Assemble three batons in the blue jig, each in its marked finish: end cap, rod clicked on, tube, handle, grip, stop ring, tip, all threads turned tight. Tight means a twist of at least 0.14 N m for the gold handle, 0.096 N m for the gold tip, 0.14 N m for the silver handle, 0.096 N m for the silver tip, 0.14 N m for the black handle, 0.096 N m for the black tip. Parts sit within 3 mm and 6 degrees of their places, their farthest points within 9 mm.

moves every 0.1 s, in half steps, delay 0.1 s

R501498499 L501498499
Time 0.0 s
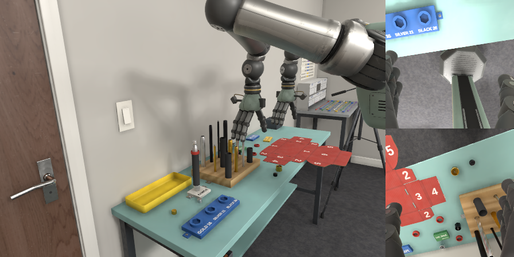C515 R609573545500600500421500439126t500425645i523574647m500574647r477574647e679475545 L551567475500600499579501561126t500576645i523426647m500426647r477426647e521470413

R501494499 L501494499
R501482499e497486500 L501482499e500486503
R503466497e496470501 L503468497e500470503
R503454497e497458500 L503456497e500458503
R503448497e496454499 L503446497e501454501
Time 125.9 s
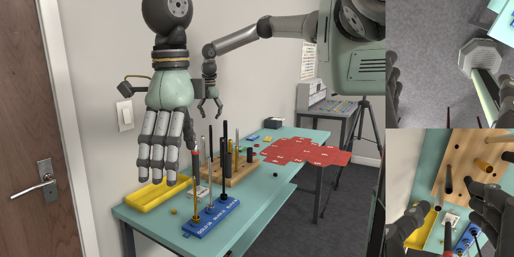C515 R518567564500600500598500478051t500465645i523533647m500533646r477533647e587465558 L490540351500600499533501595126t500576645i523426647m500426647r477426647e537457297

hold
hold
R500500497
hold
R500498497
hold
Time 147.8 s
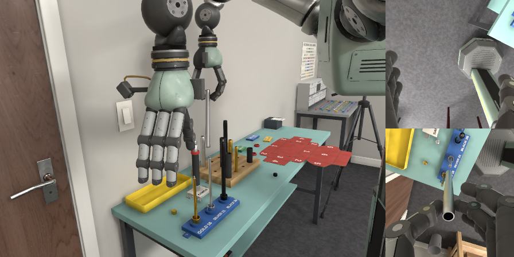C515 R510528452498600501597502478010t500484645i523523646m500511645r477523646e555433509 L490540351500600499533501595126t500576645i523426647m500426647r477426647e537457298

R504498501
hold
hold
hold
R504498504
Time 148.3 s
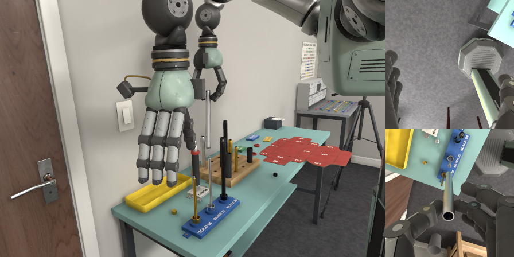C515 R510528452498600501598502478010t500484645i523523646m500511645r477523646e555433509 L490540351500600499533501595126t500576645i523426647m500426647r477426647e537457297

R504498507
hold
hold
hold
R504504501
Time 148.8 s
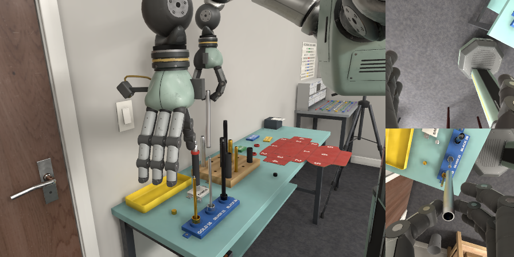C515 R510528452498600501598502478010t500484645i523523646m500511645r477523646e555433510 L490540351500600499533501595126t500576645i523426647m500426647r477426647e537457297

R503510503
R503516506501500499500
R503520508
R503524508501500499500
R503522508500500497500
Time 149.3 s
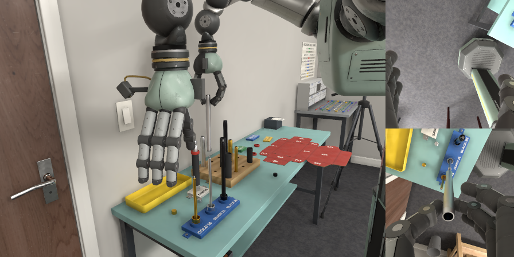C515 R510533454499600502598501478010t500484645i523523646m500511645r477523646e553435510 L490540351500600499533501595126t500576645i523426647m500426647r477426647e537457297

R504516507
R503510506
R504504504
R504500501
hold
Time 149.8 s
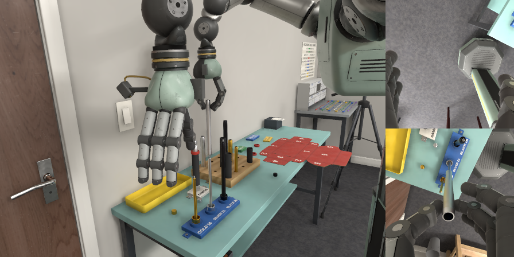C515 R510536455500600502598500478010t500484645i523523646m500511645r477523646e552437510 L490540351500600499533501595126t500576645i523426647m500426647r477426647e537457297

hold
R504500501
R504504501
R504506501
R503508500
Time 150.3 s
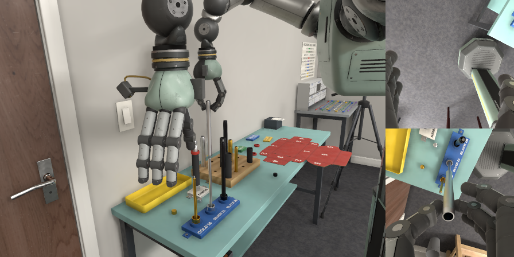C515 R510537454500600502598500478010t500484645i523523646m500511645r477523646e552438510 L490540351500600499533501595126t500576645i523426647m500426647r477426647e537457297

R503512500
R504514501
R504514501
R504512501
R504508501
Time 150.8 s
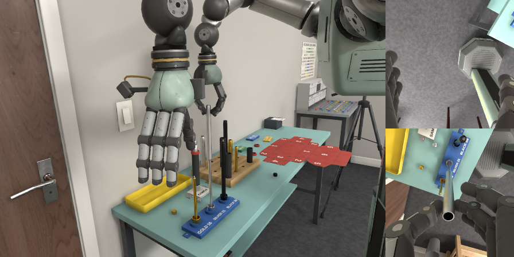C515 R510541454500600502598500478010t500484645i523523646m500511645r477523646e551440510 L490540351500600499533501595126t500576645i523426647m500426647r477426647e537457297

hold
hold
hold
R503504503e497498492
R503514503
R503526503
